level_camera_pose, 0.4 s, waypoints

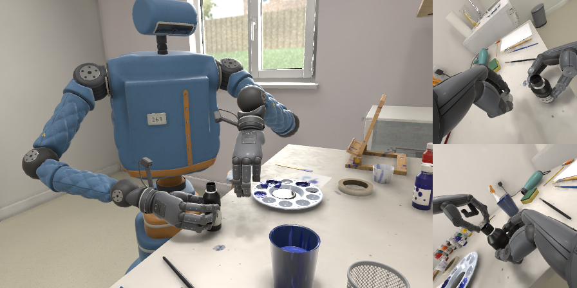R -31 342 653, 92 23 31, 32 0 -95, 35, tips 16 18 124, 26 70 126, 6 71 125, -15 69 121. L 51 288 637, 0 100 0, 16 0 99, 19, tips 17 -27 123, 25 -63 125, 6 -64 124, -13 -42 56. Camera 404, -1 27 96, 100 4 0
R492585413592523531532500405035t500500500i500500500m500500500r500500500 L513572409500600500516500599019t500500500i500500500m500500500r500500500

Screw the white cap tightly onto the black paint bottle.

R492586413592523531532500405021t502530492i498481495m500490497r500497499 L512571409500600500516500599005t503475492i499513495m500511495r500500501
